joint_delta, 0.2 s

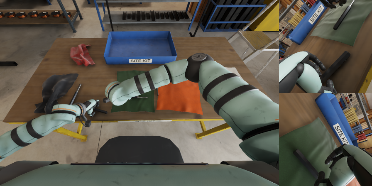R joints 84 11 -92 96 85 -120 149, 400 48 42, -1 -23 -97, 100 -8 1, 11, tips 14 22 91, 15 56 92, 6 36 62. L joints 2 63 -33 136 40 -71 66, 324 243 0, 0 0 -100, -96 27 0, 16, tips 14 -20 91, 14 -59 91, 5 -36 63. Torso joints 303. Base. Head 0 55. Camera 98 2 557, 52 0 -86, 0 -100 0

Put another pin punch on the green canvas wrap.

R493528506528466526466501t500499500i500501500m500501500 L501499500500500498501499t500500500i500500500m500500500 B500500500
